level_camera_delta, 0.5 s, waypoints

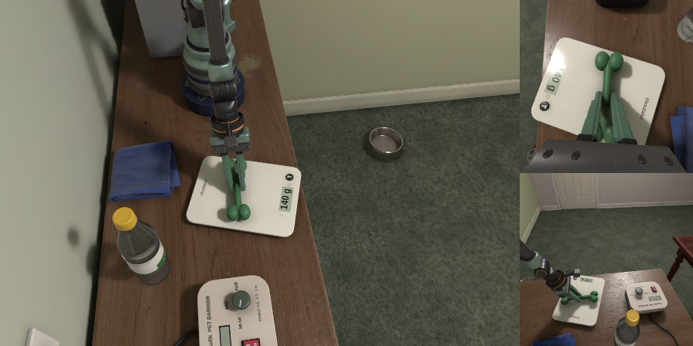R -51 769 495, 9 92 -38, -100 6 -7, 16. Camera 1700, 0 82 57, 100 0 0

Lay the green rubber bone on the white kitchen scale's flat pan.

R499492503502500500530
